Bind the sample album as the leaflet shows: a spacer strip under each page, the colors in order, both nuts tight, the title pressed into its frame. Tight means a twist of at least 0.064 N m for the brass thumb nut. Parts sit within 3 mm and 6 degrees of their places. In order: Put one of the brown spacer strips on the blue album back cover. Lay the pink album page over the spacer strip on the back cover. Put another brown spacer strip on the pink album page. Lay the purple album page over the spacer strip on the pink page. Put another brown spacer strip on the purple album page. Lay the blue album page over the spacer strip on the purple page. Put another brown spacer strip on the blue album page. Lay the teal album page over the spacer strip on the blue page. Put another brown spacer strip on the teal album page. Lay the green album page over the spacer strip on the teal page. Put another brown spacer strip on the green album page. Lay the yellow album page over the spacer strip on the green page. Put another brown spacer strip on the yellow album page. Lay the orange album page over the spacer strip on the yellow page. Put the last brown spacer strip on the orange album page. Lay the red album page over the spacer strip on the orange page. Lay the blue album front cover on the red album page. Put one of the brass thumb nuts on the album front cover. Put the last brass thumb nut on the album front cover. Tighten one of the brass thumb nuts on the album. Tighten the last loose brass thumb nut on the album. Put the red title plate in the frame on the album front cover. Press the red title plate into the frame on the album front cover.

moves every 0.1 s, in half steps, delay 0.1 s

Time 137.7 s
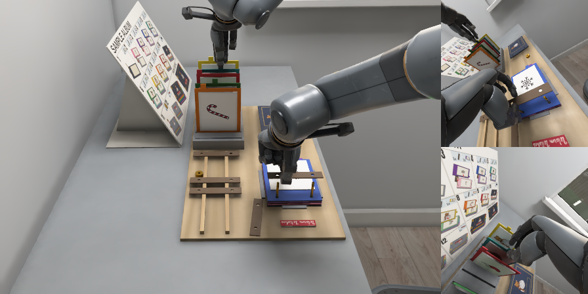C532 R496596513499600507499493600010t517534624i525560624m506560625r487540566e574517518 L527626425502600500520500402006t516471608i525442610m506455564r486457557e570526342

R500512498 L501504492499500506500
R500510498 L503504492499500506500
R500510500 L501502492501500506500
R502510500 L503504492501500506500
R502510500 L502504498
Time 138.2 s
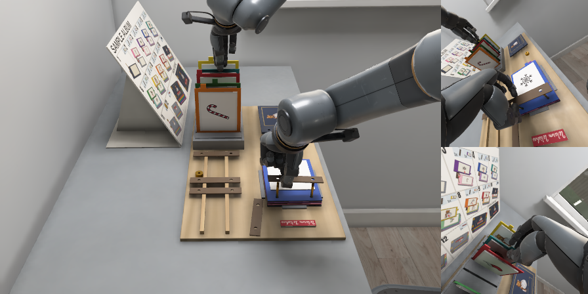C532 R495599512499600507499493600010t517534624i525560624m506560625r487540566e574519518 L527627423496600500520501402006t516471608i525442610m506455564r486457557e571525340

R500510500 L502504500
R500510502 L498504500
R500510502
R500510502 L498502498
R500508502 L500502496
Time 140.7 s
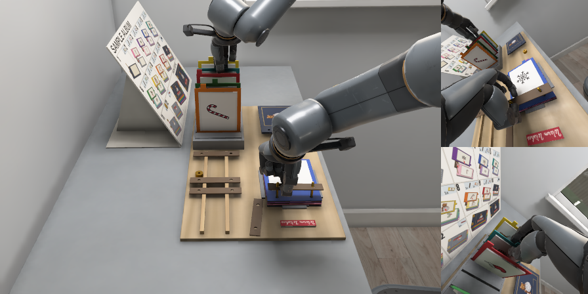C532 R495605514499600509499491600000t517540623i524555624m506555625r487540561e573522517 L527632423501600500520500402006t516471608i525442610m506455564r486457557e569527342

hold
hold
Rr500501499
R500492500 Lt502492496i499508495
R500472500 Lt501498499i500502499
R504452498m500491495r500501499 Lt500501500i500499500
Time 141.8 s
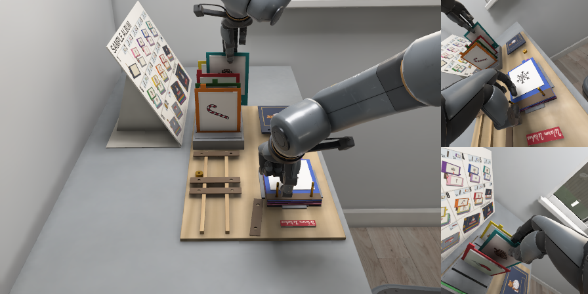C532 R504594514498600509499491600000t516540623i524556624m506555624r487542557e579512524 L527631422502600500520500402011t516474608i525439610m506455564r487458557e569527342

R597504492492500497500e544472547 L498478504i500498499m500500506r500502506
R569510477478502498500 L485470505m500500505r500501505
R540514462468502499500 L467470511t500499500m500501505
R520516458464502498500 L439484524500500498500
R510516457462502498500 L418496536r500500501e467534547
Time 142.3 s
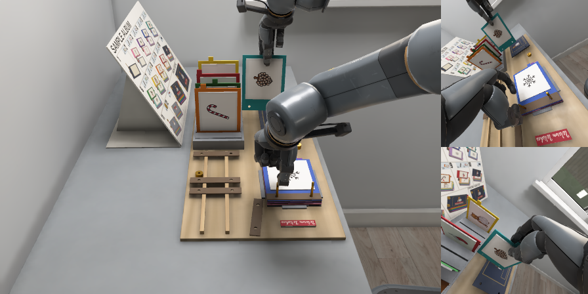C532 R526596508498600495500505600000t516540623i524556624m506555624r487542557e589506537 L524625424501600500520500402012t517473607i526434609m506456573r487460565e570525342

R508518459462500498500 L409500541e462540560
R510516459462500500500 L407500541e468542563
R510514459462502500500 L410500537500500502500e471544569
R510514459464502500500 L412504535e474544580
R510516457464500500500 L418522534
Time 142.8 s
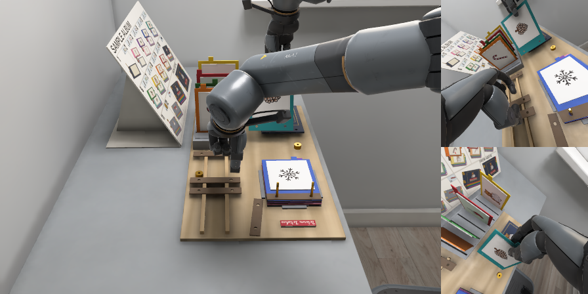C532 R528600496499592461501539592000t516540623i524556624m506555624r487542557e594509543 L500625434502600500519500402011t517473608i526434609m506457575r487460566e561536358

R510516457464500500500 L435540528
R510516459462500500500 L467554513
R510516459462502500500 L490550501
R511516455464502500500 L498528496
R511516455464500500500 L500508498
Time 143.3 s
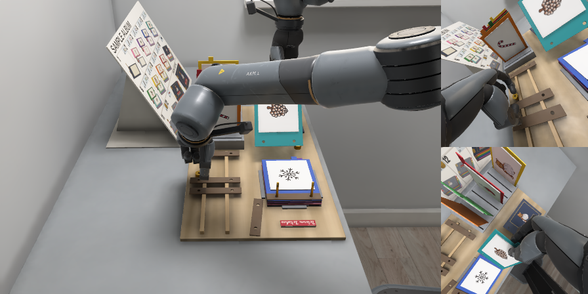C532 R531604483499574432502568574000t517540623i524556624m506555624r487542557e597514548 L487635439502600500519500402011t517473608i526434609m506457575r487460566e558550377

R510518457462500500500
R510520457462502500500
R510522457464502500500e498528504
R509524455468500501500
R507526454476500500500
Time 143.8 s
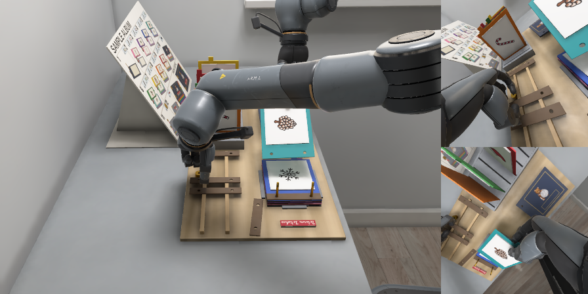C532 R534608470498546411502589546000t517540623i524556624m506555624r487542557e598522550 L487636439501600500519500402011t517473608i526434609m506457575r487460566e559551377

R504530456484500498500
R502532458t503517494r500501500
R501528468
R502516482
hold
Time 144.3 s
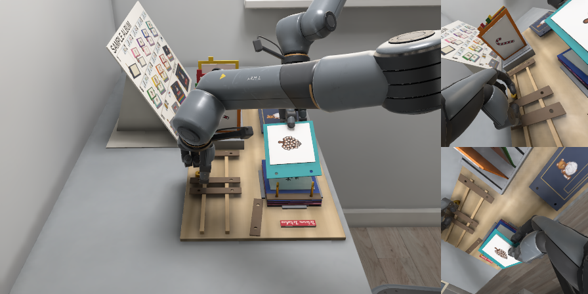C532 R535616458499535406503594535000t517539623i524556624m506554624r486543557e593529547 L487636439501600500519500402011t517473608i526434609m506457575r487460566e559551377

R500500500500502502500
hold
R500498500500500500500
hold
hold
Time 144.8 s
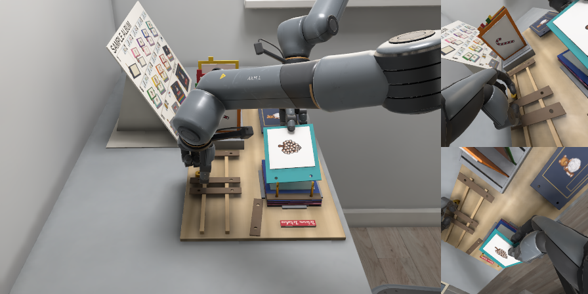C532 R535616458498535406503594535000t517539623i524556624m506554624r486543557e593529547 L487636439501600500519500402011t517473608i526434609m506457575r487460566e559551377

R502500500
hold
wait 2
R500500500498498502500 L500502500
R500500502495498506500 L500506500
R500502504493498507500 L500508500
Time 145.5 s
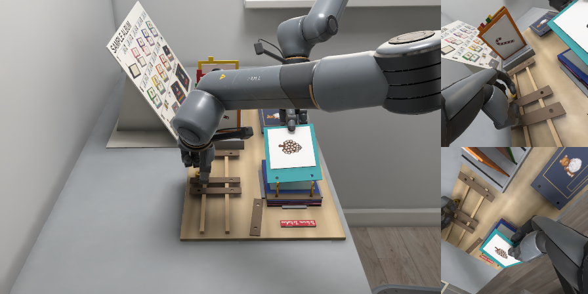C532 R535616458498534406501594534000t517539623i524556624m506554624r486543557e593529547 L487636439501600500519500402011t517473608i526434609m506457575r487460566e559551377

R500502504493498507500 L500510500
R500502504493498507500 L500510500
R502502502493498507500 L500508500
R500502502493498507500 L500504500
R500502502495496508500
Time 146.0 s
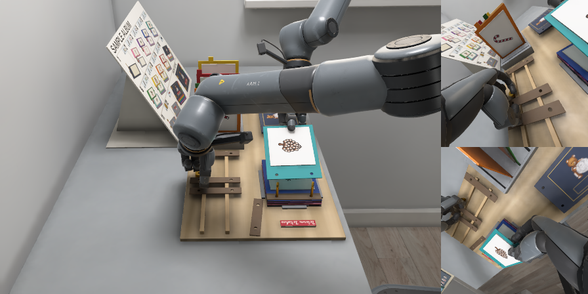C532 R535617458498528404494596528000t517539623i524556624m506554624r486543557e595532549 L487639439501600500519500402011t517473608i526434609m506457575r487460566e559553379

R500502498495498506500
R501500492
R501502490
R501502488 L500500498
R499502488
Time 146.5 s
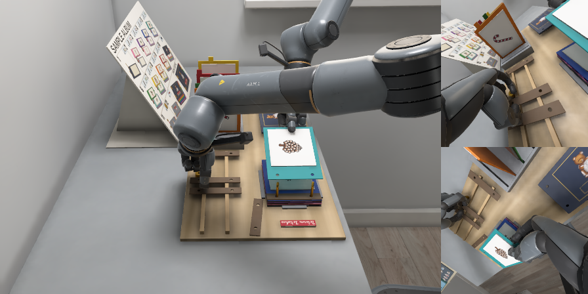C532 R535617457499525403491596525000t517539623i524556624m506554624r486543557e596533550 L487639439501600500519500402011t517473608i526434609m506457575r487460566e559553379

R499502488 L500500500
R499500490
R501500490
R501502492
R500506496
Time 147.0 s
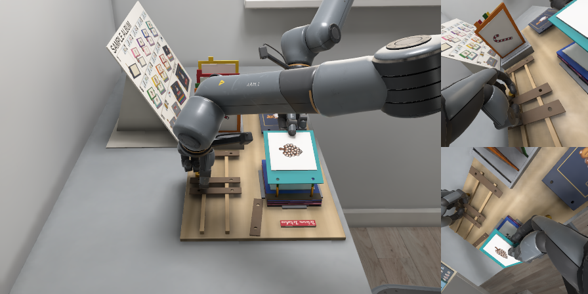C532 R535618454499525403491596525000t517539623i524556624m506554624r486543557e594533548 L487639439501600500519500402011t517473608i526434609m506457575r487460566e559553379

R502506500
R502506500
hold
R502502502
R502502500
